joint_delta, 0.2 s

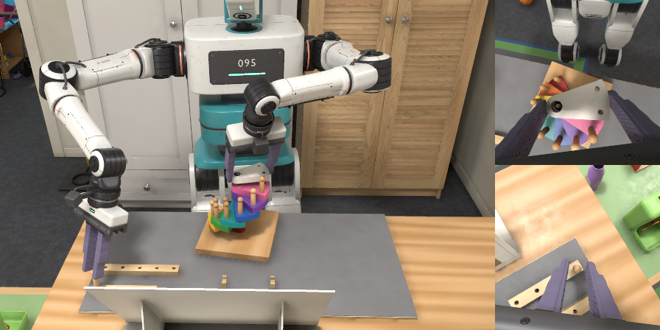R joints 100 51 -116 87 -103 71 -95, 570 -389 885, 23 -24 -94, -71 -71 1, 27. L joints 101 11 -93 80 -59 93 -96, 388 -16 1006, -34 -8 -94, -24 97 1, 96. Torso joints 360. Base. Camera 1426 -102 1681, -84 7 -53, 9 100 -1

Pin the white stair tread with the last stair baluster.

R487497498496493487505500 L479494496474506506482490 B500500500
